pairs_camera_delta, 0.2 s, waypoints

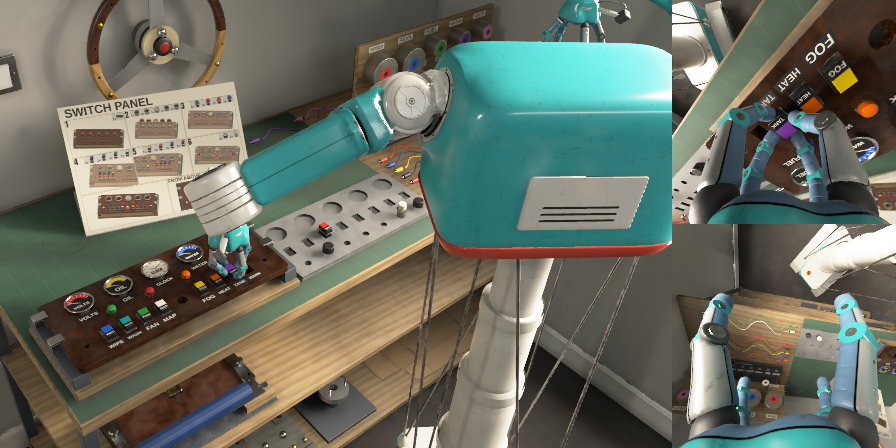R 498 -366 1544, -6 79 62, -99 1 -11, 126, tips 0 -73 123, 72 0 123, 0 72 123, -72 0 123. L -221 92 1515, -5 78 62, -76 38 -53, 17, tips 0 16 123, 22 0 123, 0 -15 123, -19 0 123. Base. Camera 1111, 6 -78 -62

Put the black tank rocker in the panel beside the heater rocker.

R: position x=+0 y=+0 z=+0 | L: position x=+0 y=-1 z=+0 grip=+14 thumb thumb_x=+0 thumb_y=+9 thumb_z=+0 index index_x=+7 index_y=+0 index_z=+0 middle middle_x=+0 middle_y=-9 middle_z=+0 ring ring_x=-8 ring_y=+0 ring_z=+0 | base forward=+0 left=+0 turn_left=+0.0
